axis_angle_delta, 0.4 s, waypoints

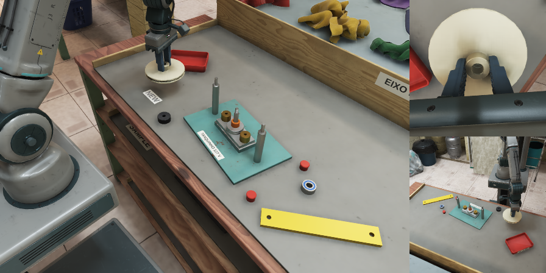R 546 145 114, 1 1 -100, -95 -31 -1, 29. Base. Camera 15 -579 661, 50 51 -70, 71 -70 0

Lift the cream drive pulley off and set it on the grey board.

position: 0.0 0.1 -6.9; rotation: -0.92 -0.17 -0.35 0.3; gripper: 0.0
base: 0.0 0.0 0.0
